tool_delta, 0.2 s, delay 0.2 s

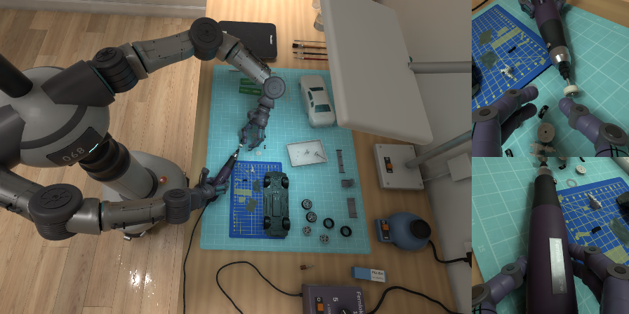R -17 677 192, 54 66 53, 84 -34 -43, 25, tips 0 -20 95, 8 17 96, -8 17 97. L 65 671 311, -37 58 -72, -70 33 63, 15, tips 0 12 96, 8 -15 97, -8 -15 96. Camera 699, 4 93 37, 100 -4 0

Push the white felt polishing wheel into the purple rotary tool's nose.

R501499502500500500485t500528485i500473487m500475488 L497501496501500500504t500503500i500501500m500500500
